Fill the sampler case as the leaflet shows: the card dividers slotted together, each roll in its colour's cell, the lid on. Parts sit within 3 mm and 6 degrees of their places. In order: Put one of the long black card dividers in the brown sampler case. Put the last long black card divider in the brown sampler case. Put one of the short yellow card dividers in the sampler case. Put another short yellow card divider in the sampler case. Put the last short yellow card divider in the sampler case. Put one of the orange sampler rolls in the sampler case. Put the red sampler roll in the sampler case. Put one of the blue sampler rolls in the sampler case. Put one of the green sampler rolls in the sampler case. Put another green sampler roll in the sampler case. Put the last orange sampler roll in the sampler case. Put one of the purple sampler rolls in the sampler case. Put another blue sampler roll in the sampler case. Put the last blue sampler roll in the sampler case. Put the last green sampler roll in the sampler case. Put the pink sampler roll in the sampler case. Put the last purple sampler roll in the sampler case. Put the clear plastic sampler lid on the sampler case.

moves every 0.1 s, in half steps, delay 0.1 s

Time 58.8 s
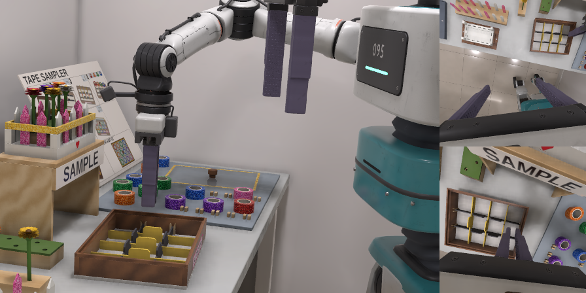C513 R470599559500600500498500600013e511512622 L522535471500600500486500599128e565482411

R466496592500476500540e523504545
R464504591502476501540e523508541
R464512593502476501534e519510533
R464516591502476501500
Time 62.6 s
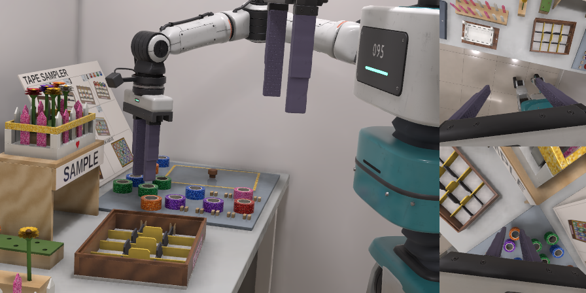C513 R465595585499600500448500586037e519513635 L522535471500600500486500599128e565482411

R490492399500532500500
R490494399500532500500
R489498401500532500500
R489504401498530499500e468500423
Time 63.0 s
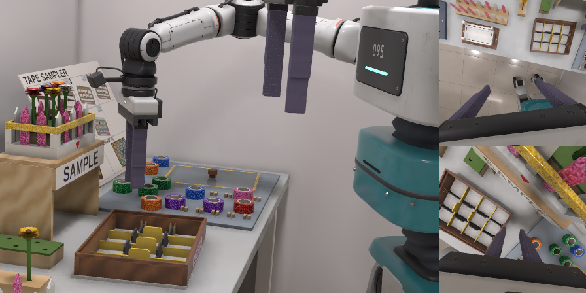C513 R462594563500600501471499596037e510511619 L522535471500600500486500599128e565482411

R490508399497530501500e472498418
R489512401499530502500
R491514402499530502500
R491516408499530502500
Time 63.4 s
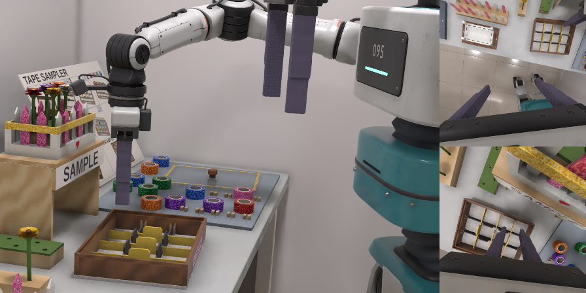C513 R460597541500600501493499600037e504513599 L522535471500600500486500599128e565482411

R490516417499526502500
R492512437497520501500
R495508457497512501500
R497502480499506502500
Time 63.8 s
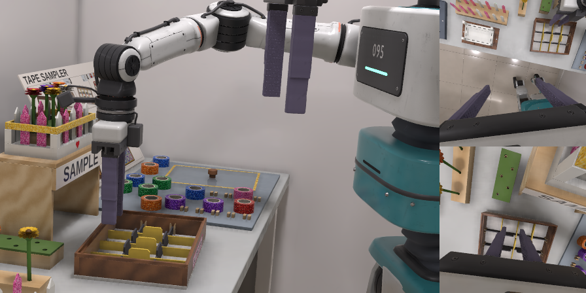C513 R458599527500600500509500600037e503517586 L522535471500600500486500599128e565482411

hold
hold
hold
R502498522500498500500e500490522
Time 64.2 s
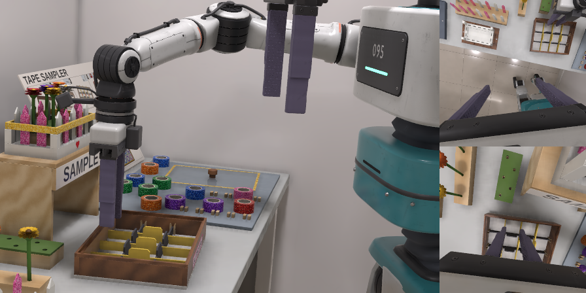C513 R458599526499600500510500600037e503516585 L522535471500600500486500599128e565482411

R506496545500494500500e502482546
R509494570498492499500
R512494586499492497520
R512496595501490498500
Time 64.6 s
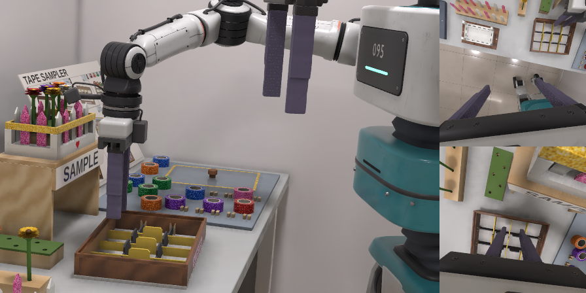C513 R460598540499600500505500600037e504513599 L522535471500600500486500599128e565482411

R514498596500490500500e522486588
R516502596500490500500
R515502598501488498500
R514506598501488498500
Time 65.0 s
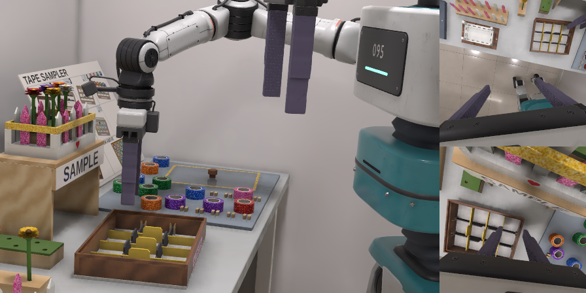C513 R464598562499600500496500600057e510512619 L523535471500600500486500599128e565482411

R514510598501490498500
R514512598501490498500e539504566
R514514596501490498500e539504560
R513516589500492500500e537508553
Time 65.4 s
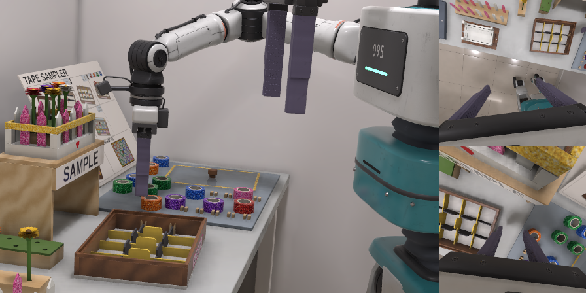C513 R467601583500600499488501599057e519513634 L522535471500600500486500599128e565482411

R512518580503492499500
R508514561503494499500
R506508541500496500500
R503504520
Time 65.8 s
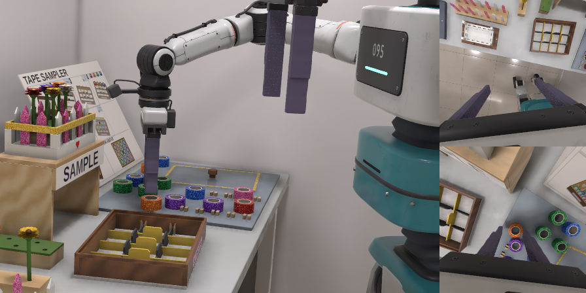C513 R469604596500600499484501599057e525515642 L522535471500600500486500599128e565482411

hold
hold
hold
hold
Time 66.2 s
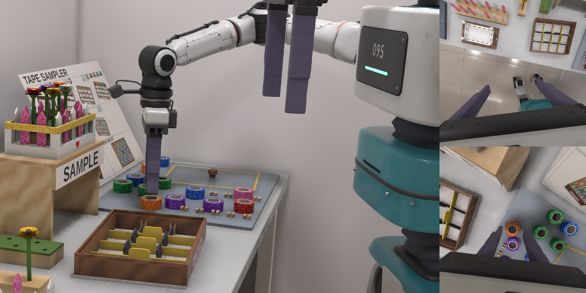C513 R469604597500600499484501599057e526515642 L522535471500600500486500599128e565482411

R500512500503500499500
R503526499
R503530499
R503524499
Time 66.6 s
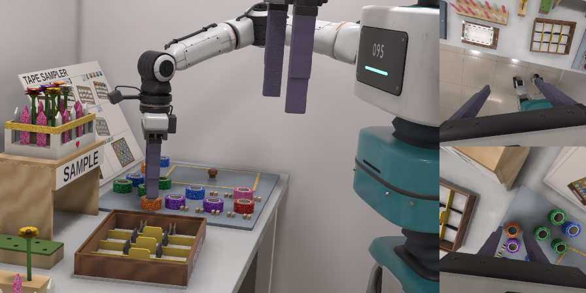C513 R469608597500600501483499599057e524517641 L522535471500600500486500599128e565482411

R500512500
R500504500
hold
R500500500500500500480
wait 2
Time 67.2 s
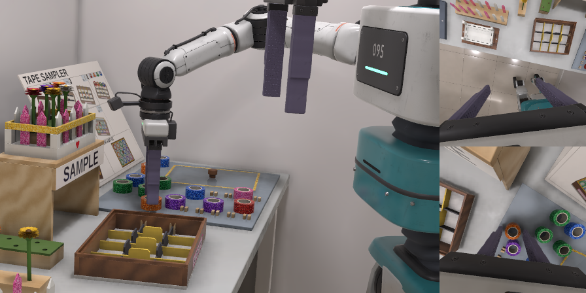C513 R469610597500600501484500599057e524518641 L522535471500600500486500599128e565482411

hold
hold
hold
R500496500
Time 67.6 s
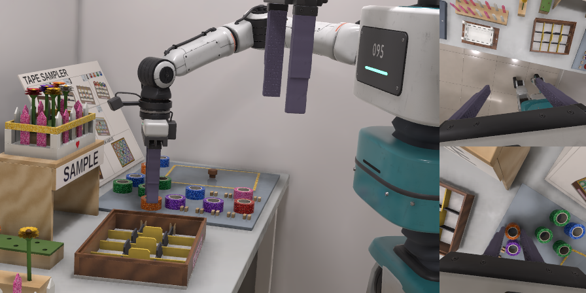C513 R469610597500600501484500599042e524518641 L522535471500600500486500599128e565482411

R500478500
R499458497500500500494
R498442482500502500500e500472496
R497438464500504500500
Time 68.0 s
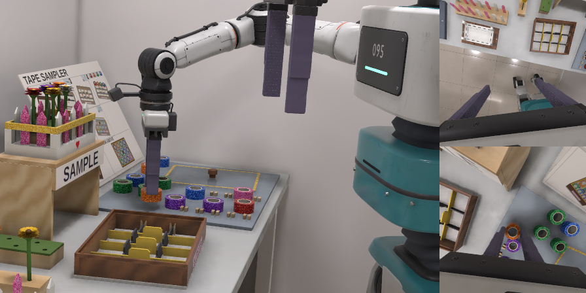C513 R469602596500600500484500599042e525514641 L522535471500600500486500599128e565482411

R490456436500506500500
R487478413501508498500
R486490404501510498500
R487492401500510500500e458488432
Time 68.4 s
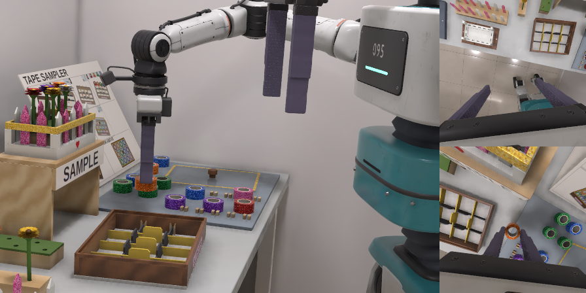C513 R466595579501600501490499600042e517511631 L522535471500600500486500599128e565482411

R487494401499510502500e463486430
R485496402499510502500
R484504404499510502500
R486508402497510501500
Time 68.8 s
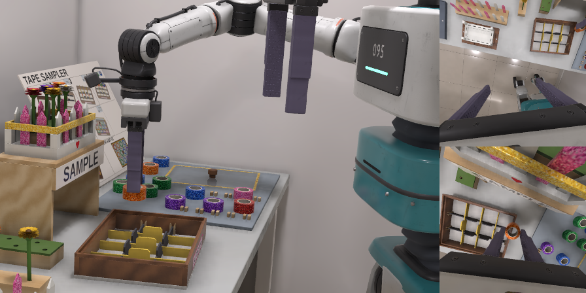C513 R463594557501600501498499600042e508510614 L522535471500600500486500599128e565482411

R486512402497510501500
R486514402499510502500e479512410
R488516409499510502500e484512410
R489516418499508502500e492516422
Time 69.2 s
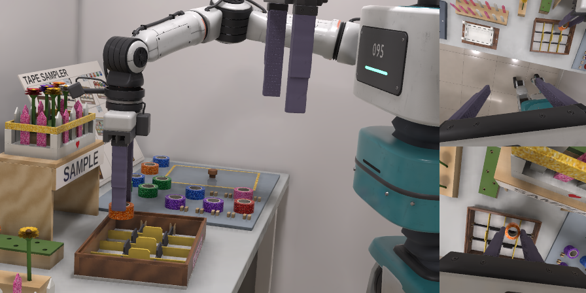C513 R460597536501600501506499600042e503513594 L522535471500600500486500599128e565482411

R492512439499506502500e496514438
R494508461499504502500
R496504481
hold
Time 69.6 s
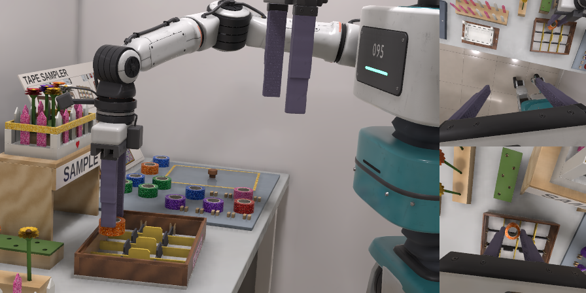C513 R459600526500600501509499600042e503516585 L522535471500600500486500599128e565482411

hold
hold
R498516499498502499500
R497532501
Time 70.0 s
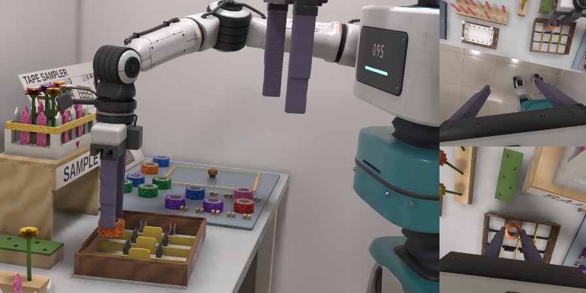C513 R459601526500600500510500600042e503517585 L523535471500600500486500599128e565482411

R499540502
R500538500
R501532498
R501524498500500500510
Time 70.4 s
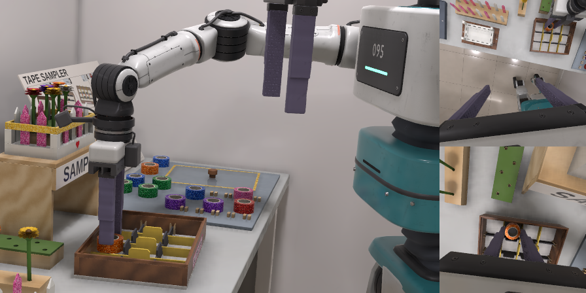C513 R459609526500600500510500600042e503521584 L522535471500600500486500599128e565482411

R500512500500500500505
hold
hold
R500496500
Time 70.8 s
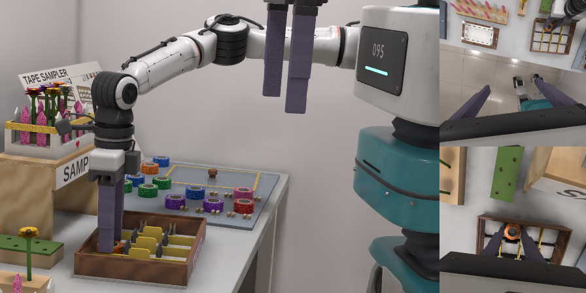C513 R459610526500600500510500600047e503522584 L522535471500600500486500599128e565482411

R500478500
R503458503
R517450522500504500500e500458532
R535452542500510500500
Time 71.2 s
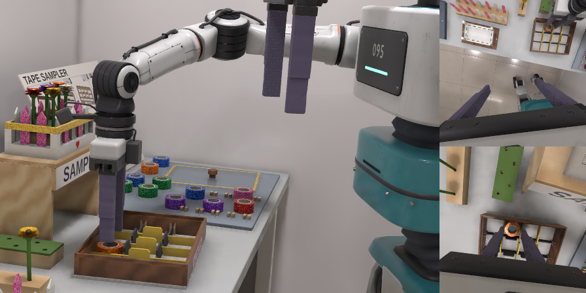C513 R460603528500600500511500599047e503517587 L522535471500600500486500599128e565482411

R550466560500514500500
R560482573501514498500
R565490577501514498500
R565490577501516498510e528472588
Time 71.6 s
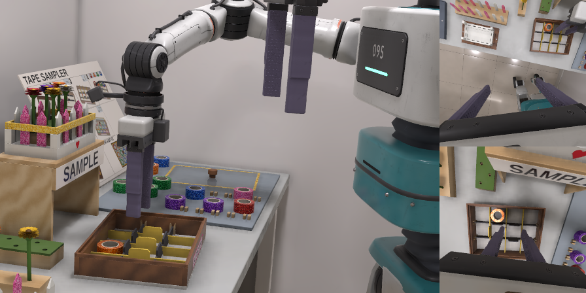C513 R472598543499600500521501598047e506510607 L522535471500600500486500599128e565482411

R565490577501516498500
R566494577501516498500
R566500579501516496500
R566502579501516496500
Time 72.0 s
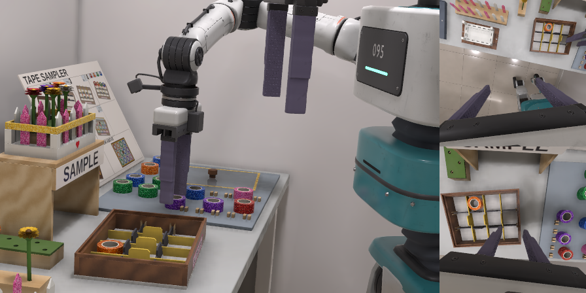C513 R487596559500600500533501594057e515506626 L523535471500600500486500599128e565482411

R565504577501516498500
R565508577501516498500
R565512577501516498500e562512571
R565516577501516498500e571514571
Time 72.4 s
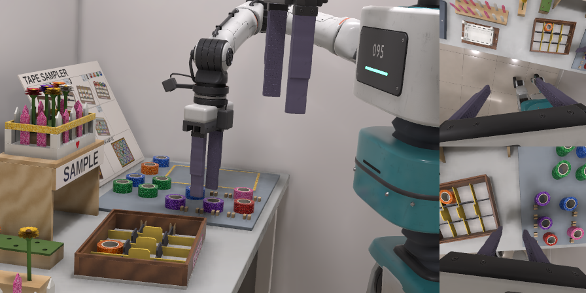C513 R501598576500600499544501590057e528508643 L522535471500600500486500599128e565482411

R565516577503514499500e579528572
R563518574503514499500e587548568
R560518571501514498500
R554516566501514498500
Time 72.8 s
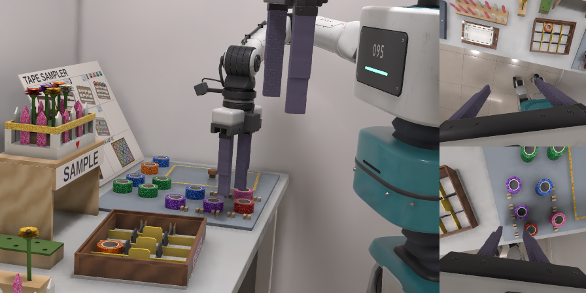C513 R515601592500600499554501584057e548517658 L522535471500600500486500599128e565482411

R541512550503510499500
R526508532503506499500
R514504514
hold
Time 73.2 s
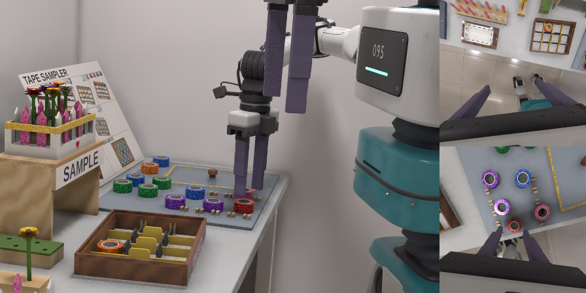C513 R521603600500600499558500581057e560523663 L522535471500600500486500599128e565482411

hold
hold
R499514502
R500528504
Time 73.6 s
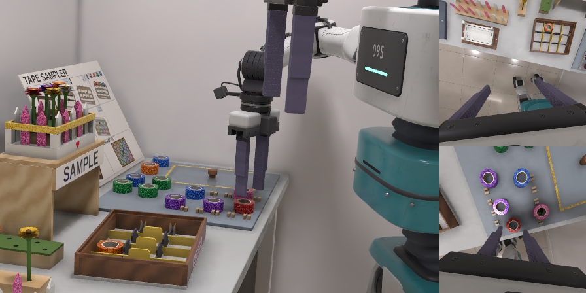C513 R521604600501600500558500581057e559523663 L523535471500600500486500599128e565482411

R499532502
R500526500
R500514500
hold
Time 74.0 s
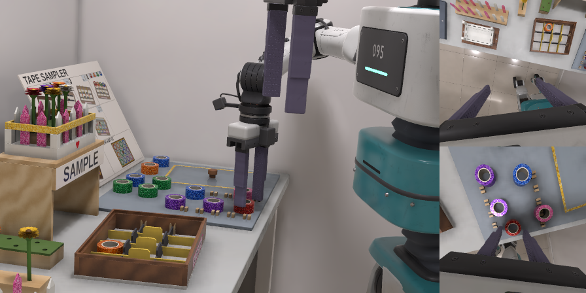C513 R521610600501600500558499581057e558523662 L522535471500600500486500599128e565482411

R500500500
R500500500500500500480
hold
hold
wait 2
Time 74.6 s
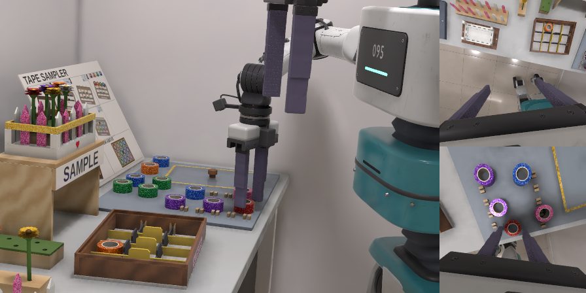C513 R521610600501600500558500581043e558523662 L522535471500600500486500599128e565482411

hold
R500496500
R500476500500500500494
R497454497
R491440486500496500500
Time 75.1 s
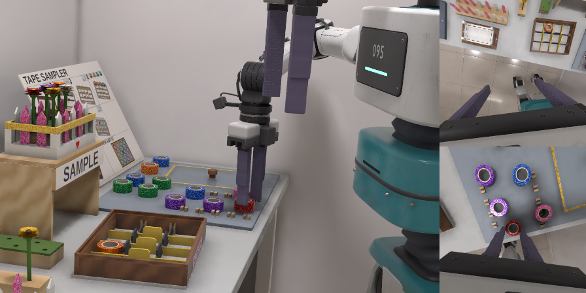C513 R521606600501600500558500581041e560523663 L522535471500600500486500599128e565482411

R479436470500488500500
R463450447500476500500
R448466428500468500500
R441474419500466500500
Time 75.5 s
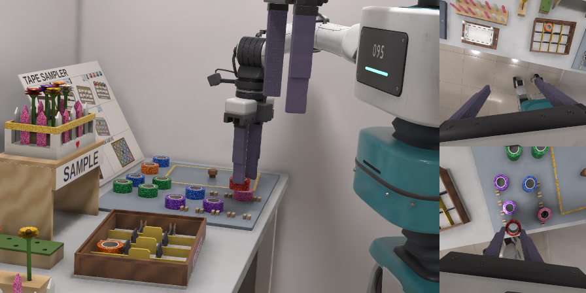C513 R515594592500600500547500588041e545515656 L523535471500600500486500599128e565482411

R442474417500464500500
R442476417498464499500
R441480419497464501500
R441486419499464502500
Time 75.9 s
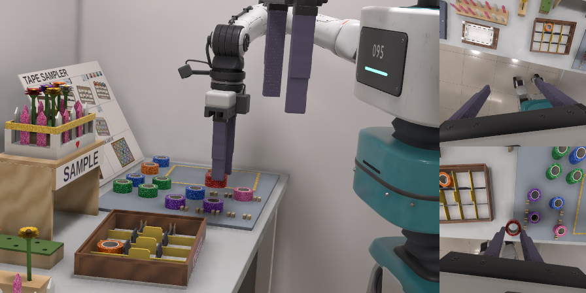C513 R502589574501600501522499598041e525508641 L522535471500600500486500599128e565482411

R441490419499466502500
R439496419499466502500
R442502417497464501500
R441508419497464501500e458500415
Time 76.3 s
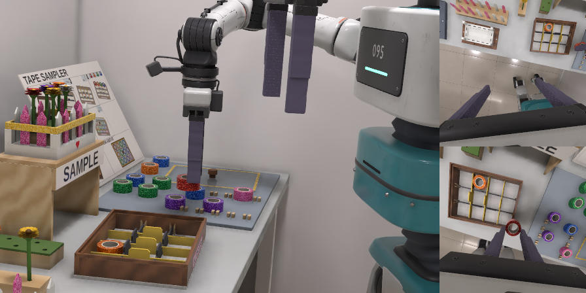C513 R489587556501600501495499600041e513508622 L522535471500600500486500599128e565482411

R441514419499464502500e463504413
R439520419499464502500
R439526420499464504500
R441528421499466504500
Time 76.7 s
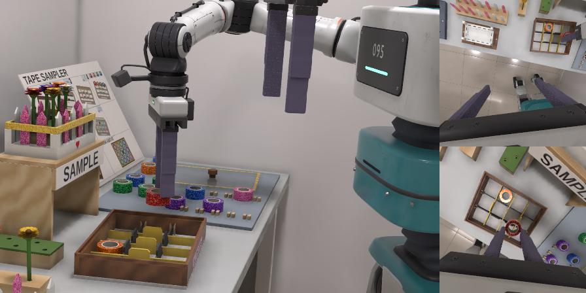C513 R476591537502600501468500595041e505511602 L522535471500600500486500599128e565482411

R441530421499466504500
R442530424499466502500
R447528432499470502500
R458520449499478504500
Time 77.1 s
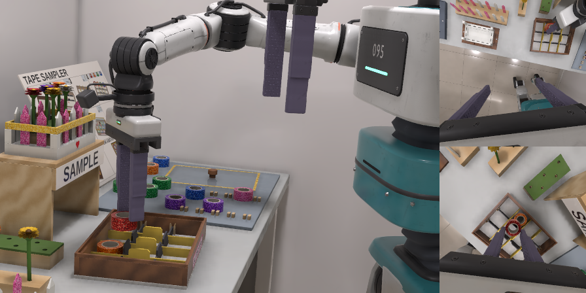C513 R464597520502600501445501583041e503519580 L522535471500600500486500599128e565482411

R472512468499484504500
R484506487
hold
hold
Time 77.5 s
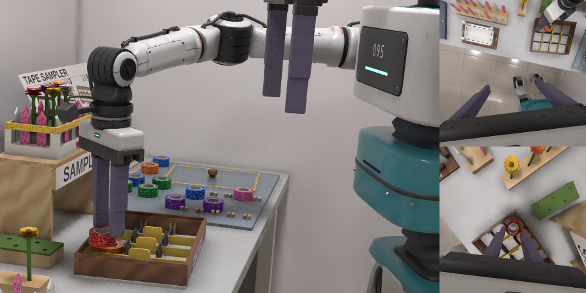C513 R459599514501600500437500577041e504521573 L522535471500600500486500599128e565482411

R499500502
R500502500
R500516500
R500530500
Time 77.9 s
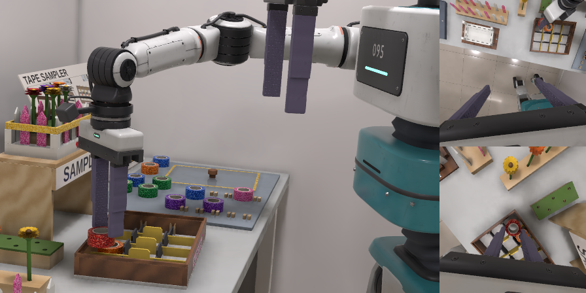C513 R459600514500600500437500578041e504522573 L522535471500600500486500599128e565482411

R500534500e500510494
R500530500501500503500
R500524500
R503520499500498500510
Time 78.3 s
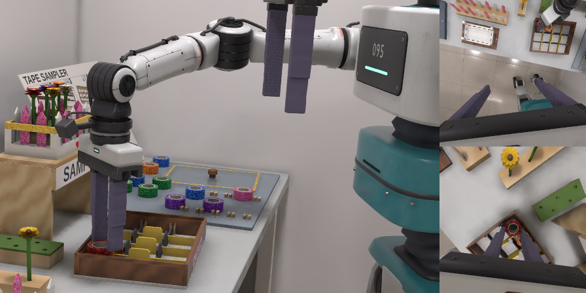C513 R459607514499600501437499578041e504525572 L522535471500600500486500599128e565482411

R500512500498500499506
R498504499500500500500
hold
R502498501500500500500
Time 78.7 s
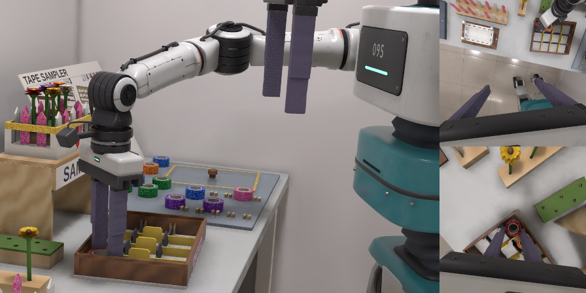C513 R459609514500600501437499577046e504526572 L522535471500600500486500599128e565482411

R502500501
R500496500
R500476500
R500456506
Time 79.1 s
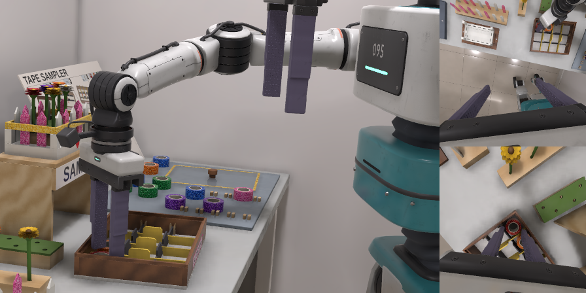C513 R460608514500600500437500577047e504525573 L522535471500600500486500599128e565482411

R504454538500504500500
R510464573500508500500
R513476593500512500500e495472601
R515484600501512498500e504472600
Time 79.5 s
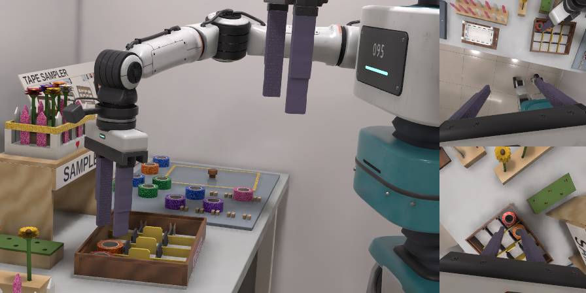C513 R461599525499600500440499580047e503518589 L522535471500600500486500599128e565482411

R515488605501512498500
R515488605501512498510
R514490606501512498500
R513490606501514498500e530486589
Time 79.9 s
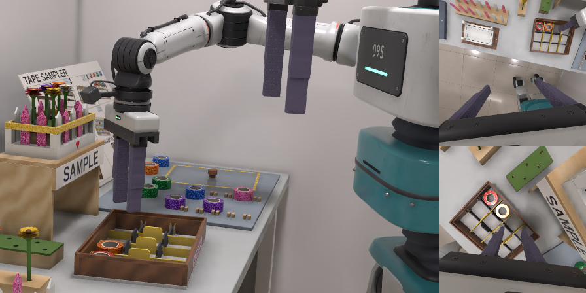C513 R464596547499600500447499585047e507515611 L522535471500600500486500599128e565482411

R510492607501514498500
R506496605501512498500
R503500604501512498500
R500500605501512498500
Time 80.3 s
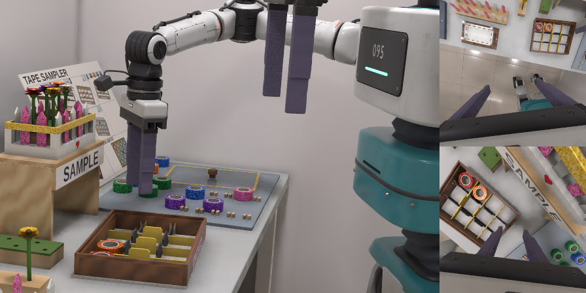C513 R466595570499600500456500590057e515514629 L522535471500600500486500599128e565482411

R498504604501512498500e541502559
R494506603500512500500e542500553
R490510603502512501500e538504545
R487512604503512499500
